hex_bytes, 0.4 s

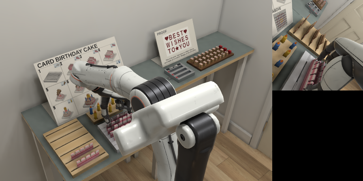R -72 888 947, 9 99 -14, 83 0 55, 60, tips 21 11 177, 21 122 178, 9 63 93, -14 58 83, -32 59 75. Base. Camera 973, 0 62 78, 100 0 0

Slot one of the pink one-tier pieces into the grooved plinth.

7977B060B7F580A7F38C58007D28008008258008007ED8698028028328187D1848800800800
